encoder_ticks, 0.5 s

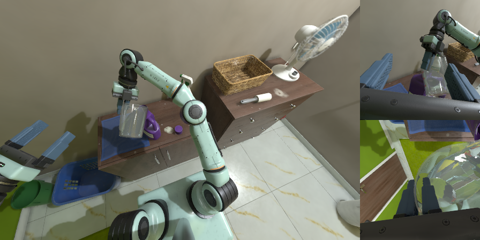R joints -9 56 66 43 149 -100 50, 409 115 369, -31 52 -80, -3 -84 -54, 13. L joints -9 -36 -29 119 55 56 82, 292 269 493, 76 -64 -7, -64 -76 -3, 94. Torso joints 337. Camera 20 -23 808, 49 -18 -85, -34 -94 0
1946,2683,2802,2541,3741,907,2620,13,1942,1644,1713,3408,2679,2682,2982,94,337

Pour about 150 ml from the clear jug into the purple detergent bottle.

1940,2691,2803,2514,3750,887,2621,0,1942,1643,1713,3408,2679,2682,2981,94,337
